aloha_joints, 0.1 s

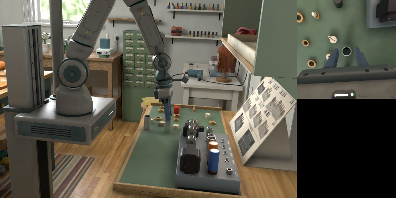R joints -18 19 -5 136 -3 15 15, 431 81 84, 18 0 -98, 2 -100 0, 42. Torso joints 568. Base. Camera 545 -1118 496, -16 95 -28, 98 17 4
[-0.312, 0.332, -0.082, 2.377, -0.051, 0.257, 0.260, 0.38, 0.568, 0.000, 0.000, 0.000]

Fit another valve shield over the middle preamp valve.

[-0.305, 0.388, -0.078, 2.382, -0.049, 0.194, 0.257, 0.38, 0.568, 0.000, 0.000, 0.000]
